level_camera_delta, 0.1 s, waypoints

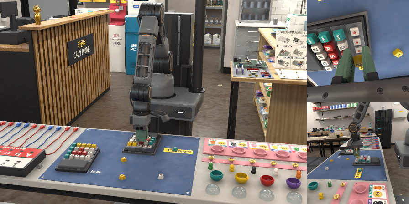R -43 584 1313, 0 100 -1, -19 -1 -98, 17. Base. Camera 651, 0 31 95, 100 0 0

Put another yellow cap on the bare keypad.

R499524500500500500497 B500500500
